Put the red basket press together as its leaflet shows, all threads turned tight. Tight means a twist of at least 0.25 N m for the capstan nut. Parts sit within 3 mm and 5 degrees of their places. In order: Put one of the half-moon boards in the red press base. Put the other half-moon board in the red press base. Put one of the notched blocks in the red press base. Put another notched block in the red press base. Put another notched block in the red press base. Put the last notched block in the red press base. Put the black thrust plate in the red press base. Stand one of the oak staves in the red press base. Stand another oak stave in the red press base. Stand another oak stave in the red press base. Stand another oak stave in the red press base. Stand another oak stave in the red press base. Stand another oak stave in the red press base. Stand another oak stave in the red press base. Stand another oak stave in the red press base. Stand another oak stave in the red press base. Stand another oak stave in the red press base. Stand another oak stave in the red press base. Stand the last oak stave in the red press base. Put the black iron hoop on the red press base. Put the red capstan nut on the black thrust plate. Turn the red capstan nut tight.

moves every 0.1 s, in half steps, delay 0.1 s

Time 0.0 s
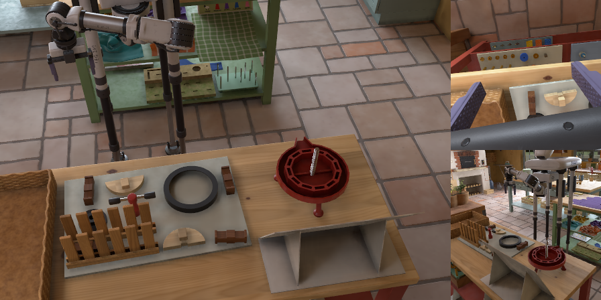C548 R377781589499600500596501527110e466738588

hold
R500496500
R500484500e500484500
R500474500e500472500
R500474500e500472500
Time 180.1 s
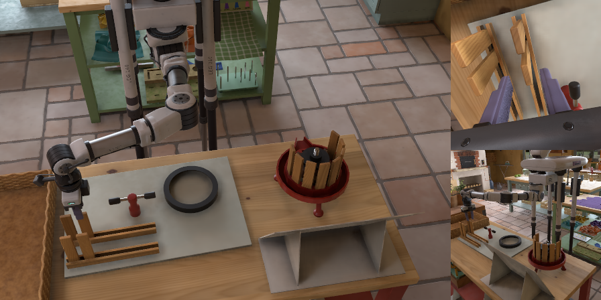C548 R395817475500600501482500598036e472761524

R500544500
R500536500498500501464
R500522500
hold
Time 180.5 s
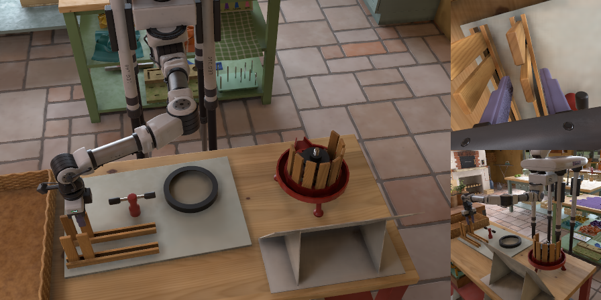C548 R395825475500600500482500598036e472764524

hold
hold
hold
hold
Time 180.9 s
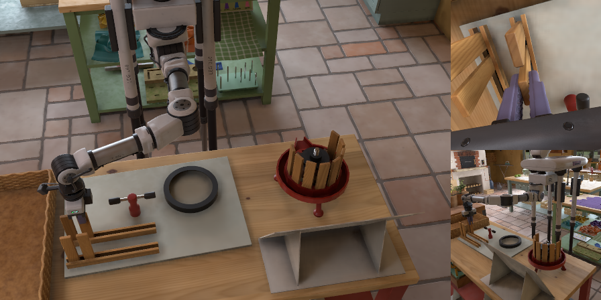C548 R395825475500600500482500598009e472764524

hold
R500496500
R500474500e497492500
R500444500e500480503
R500408500
R504384502500502500500
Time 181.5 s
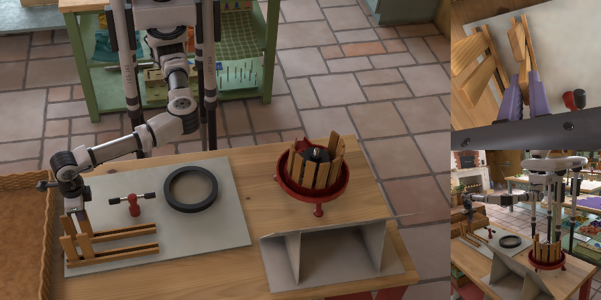C548 R395817475499600500481500598009e472760524

R516372508502504499500
R533374515502506499500
R558388525500508500500
R580406535500510500500
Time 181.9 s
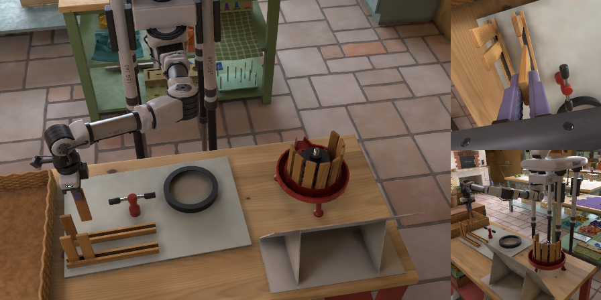C548 R400791477499600500485500599009e476747528

R602432542502510499500
R616454547502510499500
R623474549502510499500
R625484552502510499500
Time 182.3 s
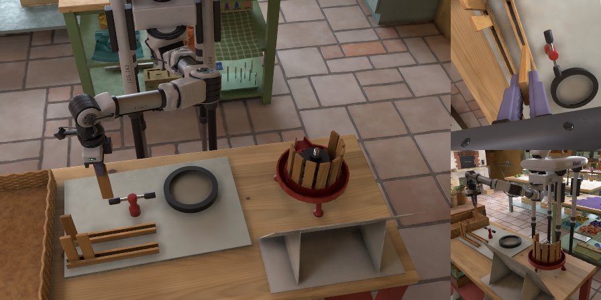C548 R422778486500600500492500600009e497742538

R626490554502510499500
R628492553502510499500e597498582
R627492551502510499500e590490593
R627490551502510499500e581498594
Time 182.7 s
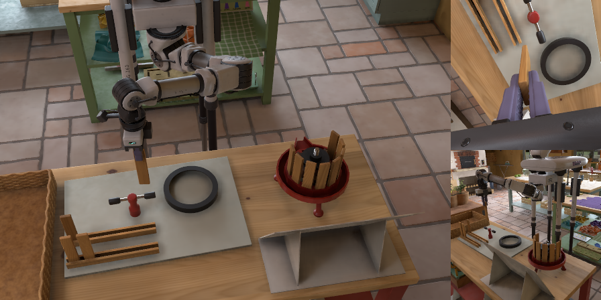C548 R448775496500600500500500600009e517742555

R627490551500510500500e573498600
R627492551500510500500e565492609
R625490552502510499500e555498606
R625488552502510499500e544496604
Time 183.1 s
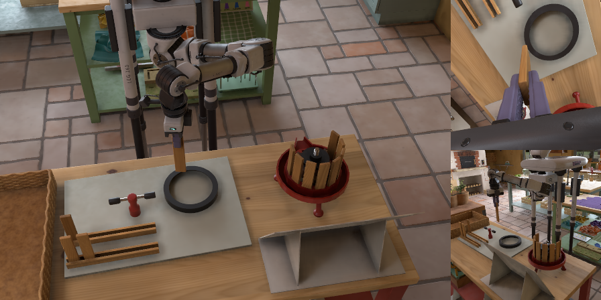C548 R475773507500600499507501600009e531741577

R625488550502510499500e535492606
R627488551502510499500e527496602
R625490552500510500500e517490601
R624490551500510500500e512496591
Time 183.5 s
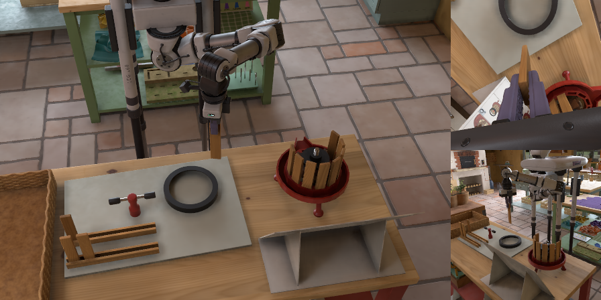C548 R501770518500600500515500599009e537740599

R624488551502510499500e507500581
R625488550502510499500e498490576
R625488550500510500500e497494567
R624488551499510498500e499502556
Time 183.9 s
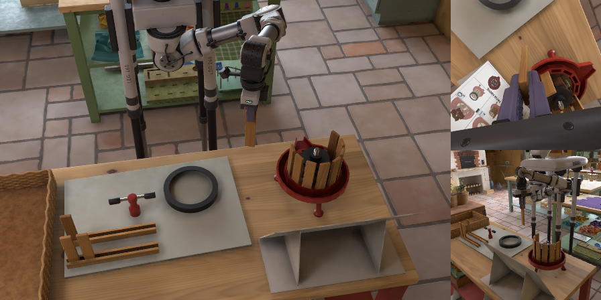C548 R528768528500600500522500598009e538739615

R625490550499510498500e493490548
R625490550502510499500e491488539
R625490552502510499500
R624498551499510498500
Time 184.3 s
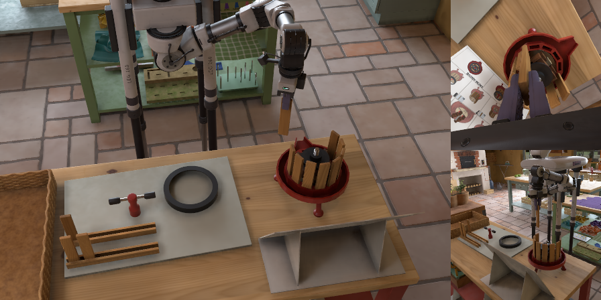C548 R554765539500600500529500596009e537739623

R621516547499508498500
R611538543500506497500
R582568531502504499500e505522511
R553592518e504522519
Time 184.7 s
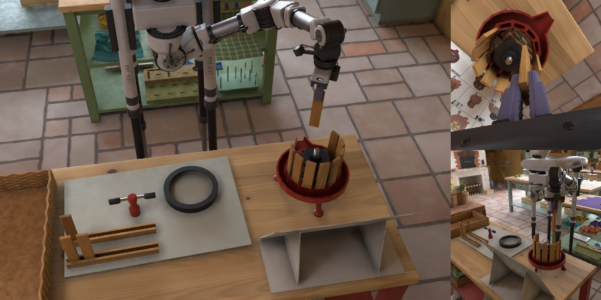C548 R578770549500600499534501594009e539744625

R525612507499502498500e508536524
R508616501
R500600497
R499570498
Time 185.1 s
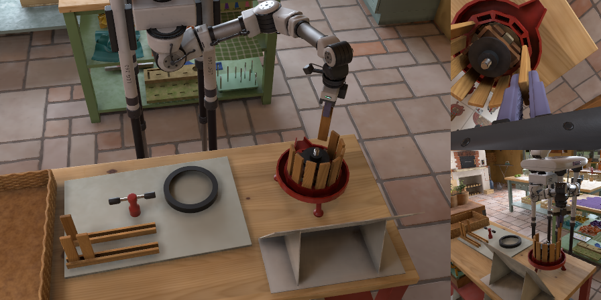C548 R583793551500600499535500594009e540752630

R499536498
hold
R500500500
hold
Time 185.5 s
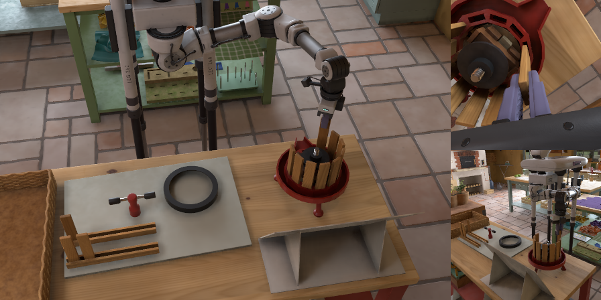C548 R583800550501600499535501594009e541755630

hold
R498504501
R498508501
R498512501
R498512501501500502500
R500512500
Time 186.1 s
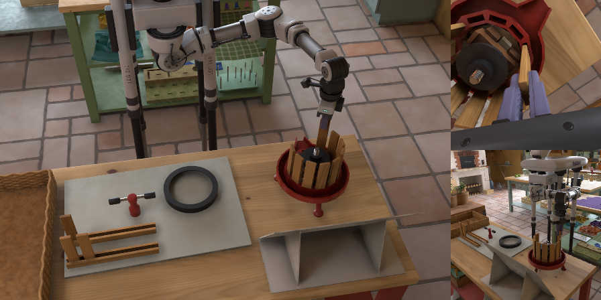C548 R583802551500600499535501594009e541756631

R499512498
R499512498
R500512500
R500512500
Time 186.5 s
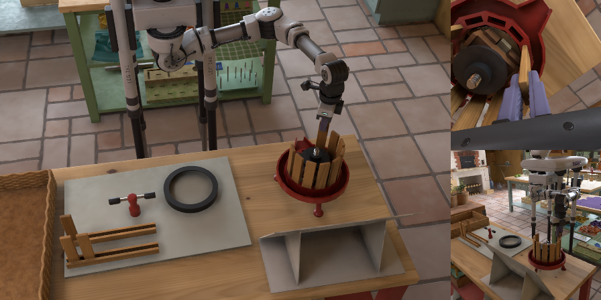C548 R583805551500600500535500594009e541757631

R500512500
R500510500
R500510500
R500512500
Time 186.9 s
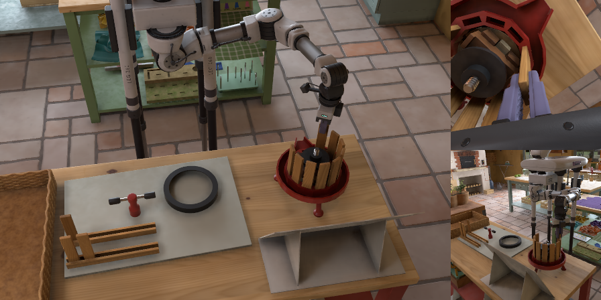C548 R583807551500600500535500594009e541758631

R500512500
R500512500
R500512500
R500510500
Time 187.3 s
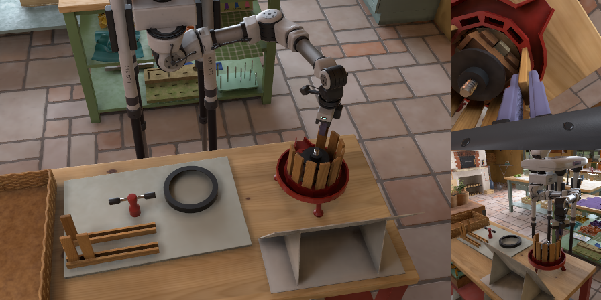C548 R583810551500600500535500594009e541760631

hold
hold
R500500500500500500517
hold
hold
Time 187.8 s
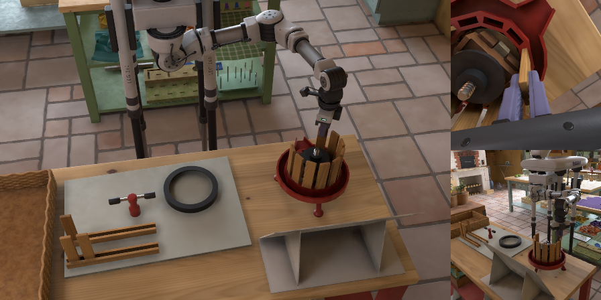C548 R583810551500600500535500594009e541760631

hold
hold
hold
hold
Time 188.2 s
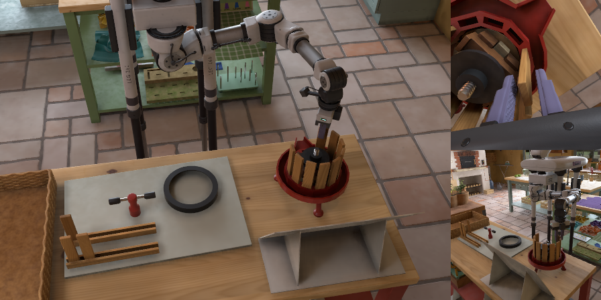C548 R583810551500600500535500594026e541760631

R500482500
R500456500
R489438495
R473434487
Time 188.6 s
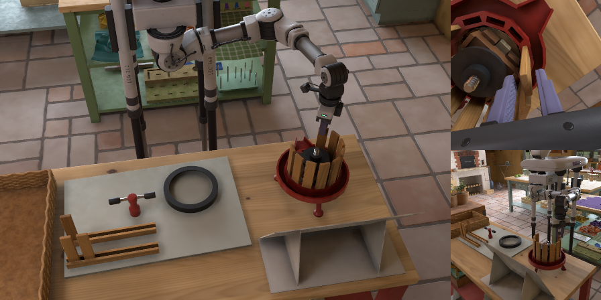C548 R582803550500600500535500594026e541756631

R444442471500498500500
R413460455502494499510
R389482443500492500500
R381496439500490500500
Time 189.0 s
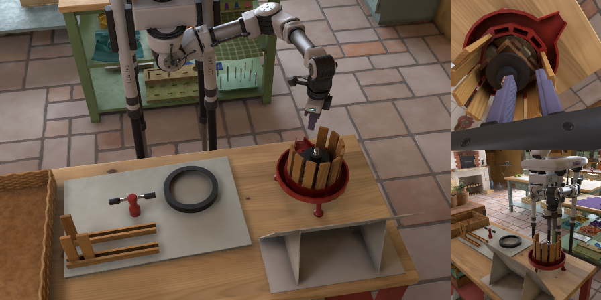C548 R565794542501600500532500595026e540750628

R381504439500490500500
R380506437500490500500
R380508437500488503500
R380508437500488503500
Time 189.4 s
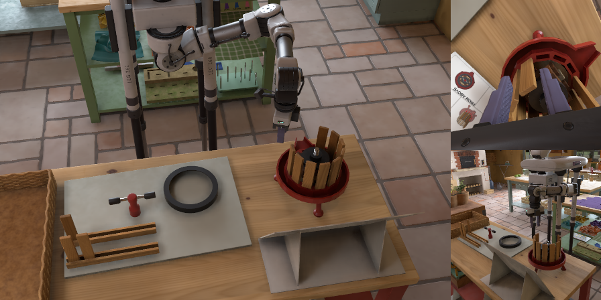C548 R540795529501600500524500597036e540747619

R380510437498488501500
R381510439500488500500
R381508439500490500500
R381506439500490500500
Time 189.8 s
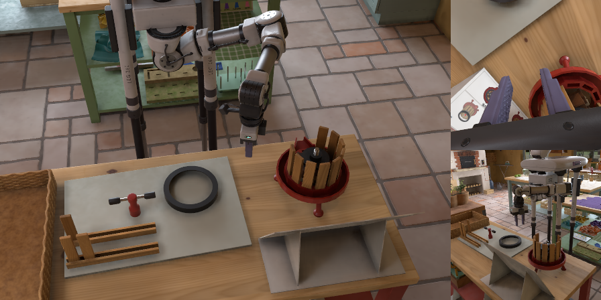C548 R515797516501600500516500599036e539744603

R380508437498488501500
R380508437498488501500
R380508437498488501500e470508395
R381508439498490501500e465518392
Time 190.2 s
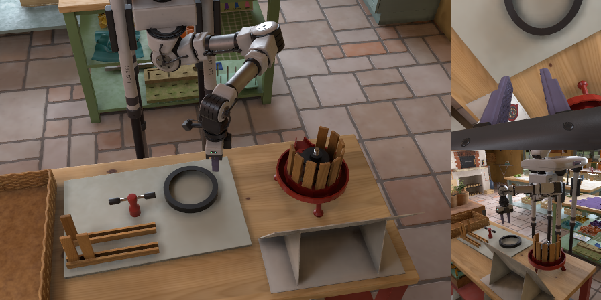C548 R489798503501600500507500600036e534742582

R382508437498490501500e454512393
R381506439500488500500
R380506437500488500500
R380508437498490501500
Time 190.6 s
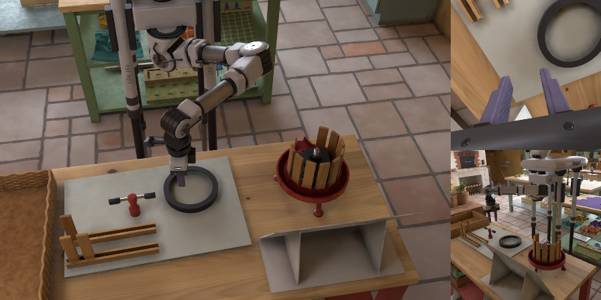C548 R464800490501600501499499600036e521743560

R380508437498490501500
R381508439498488501500
R380506437498488501500
R381508436498488501500
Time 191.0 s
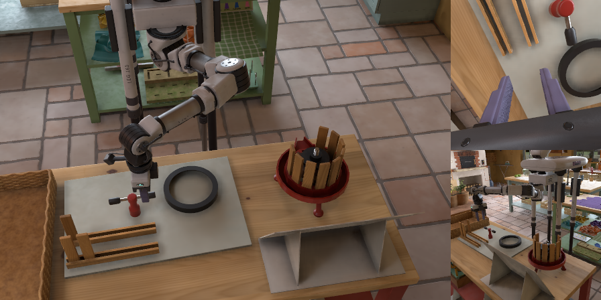C548 R438802477501600500491500600036e502744541

R381508436498490501500
R381510436497490500500
R385516438499490498500
R389524440498492501500
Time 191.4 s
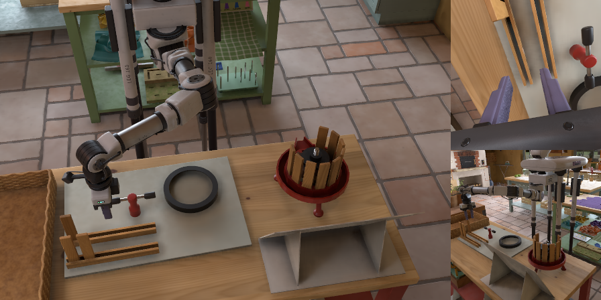C548 R413804464501600501483500599036e477748528

R413534452498496501500
R444542467
R474532482
R492516493
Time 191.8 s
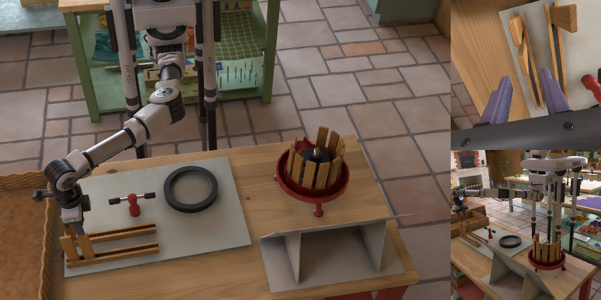C548 R399811457501600501481500598036e460754524

hold
hold
R502502499
R500516497
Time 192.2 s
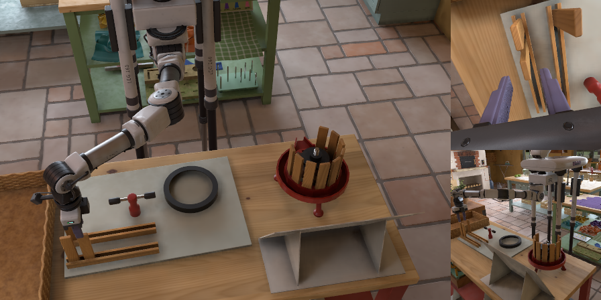C548 R399812457501600500481500598036e460755524

R500532500500500503500
R500544500
R500546500
R500542500
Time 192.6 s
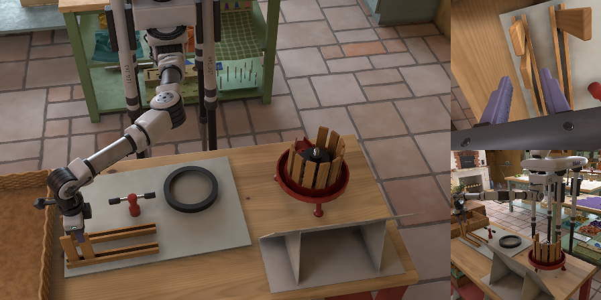C548 R399820457500600500481500598036e462759523

R500536500500500500464
R500520500
R500508500
hold
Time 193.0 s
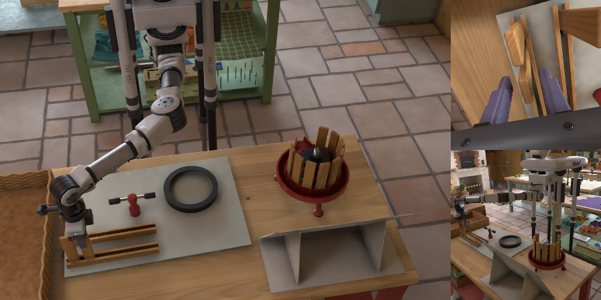C548 R399825457500600500481500598036e462761523

hold
hold
hold
hold
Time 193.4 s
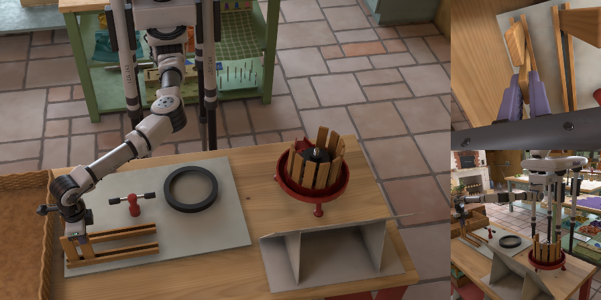C548 R399825457500600500481500598009e462761523

R500496500
R500474500
R503448500
R517430510
R538426522
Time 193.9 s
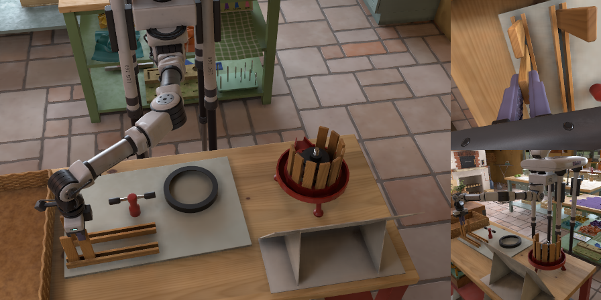C548 R400816457500600500481500598009e463756524

R570436538
R595450552
R609462561
R614472565
